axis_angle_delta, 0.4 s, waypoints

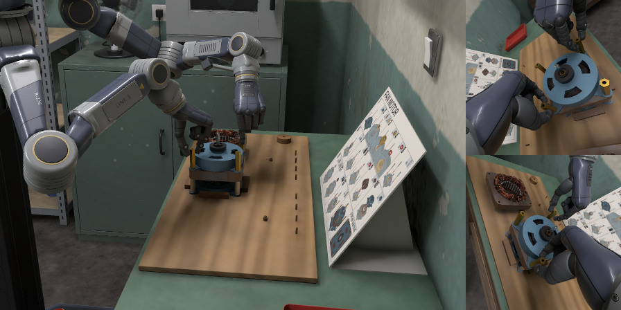R 436 -53 130, 0 0 -100, 75 66 0, 6, tips 16 32 124, 15 61 125, 6 45 63, -10 42 56, -22 42 51. L 545 58 127, 0 0 -100, -19 98 1, 7, tips 14 -32 124, 16 -62 126, 7 -45 63, -10 -43 56, -22 -42 51. Base. Camera 658 -1272 643, -9 92 -39, 99 11 2

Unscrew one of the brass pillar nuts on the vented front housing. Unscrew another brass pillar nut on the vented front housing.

right position: 0.0 0.1 0.0; rotation: 0.00 0.01 -1.00 46.8; gripper: 0.0; thumb: 0.0 0.4 0.0; index: 0.1 -0.4 0.0; middle: 0.0 -0.2 1.0; ring: 0.0 -0.2 0.9; little: 0.1 -0.3 0.9
left position: 0.0 0.0 0.1; rotation: -0.01 0.00 -1.00 46.5; gripper: 0.0; thumb: 0.1 -0.4 0.1; index: 0.0 0.5 0.0; middle: -0.1 0.1 1.1; ring: 0.0 0.3 1.0; little: 0.1 0.3 0.9
base: 0.0 0.0 0.0
